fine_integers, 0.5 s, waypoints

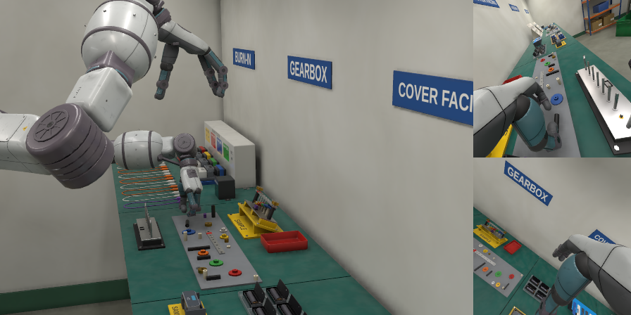R 630 -289 540, 0 0 -100, 100 0 0, 119, tips 21 -14 152, 30 130 154, 6 130 155. L 753 272 45, -13 -3 -99, -12 99 -1, 17, tips 24 -32 134, 25 -85 135, 9 -54 93. Base. Camera 266 -1655 691, 32 92 -22, 94 -34 -2
63000,-28933,53985,-22215,-22201,-31,11900,2127,-1355,15192,2996,12957,15361,573,13025,15452,75347,27220,4457,1853,-30062,264,1678,2398,-3228,13354,2538,-8473,13507,864,-5419,9272,0,0,0

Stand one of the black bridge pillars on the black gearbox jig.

62943,-28856,53982,-22226,-22214,-23,11900,2125,-1353,15192,2996,12954,15362,572,13022,15453,75414,27408,4257,6344,-27728,1070,1241,2403,-3485,13305,2538,-7973,13506,867,-5394,9200,27,39,-2
